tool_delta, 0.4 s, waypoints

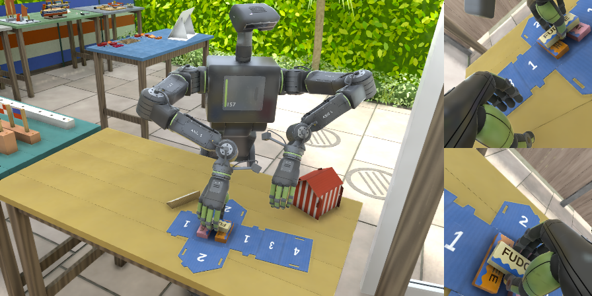R 22 740 935, 1 100 0, -34 1 -94, 31, tips 15 24 124, 21 70 125, 4 70 125, -12 69 122, -28 68 109. L 214 699 1015, 0 100 0, 42 -1 91, 47, tips 15 -16 124, 21 -78 126, 4 -78 125, -13 -78 122, -28 -81 109. Base. Camera 1578, 2 46 89, 100 -5 0

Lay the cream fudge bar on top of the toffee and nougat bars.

R500500502500500500485t501512497i500492498m500496499r500499500l500501500 L500500500500500500501t500500500i500499500m500501500r500500500l500500501 B500500500
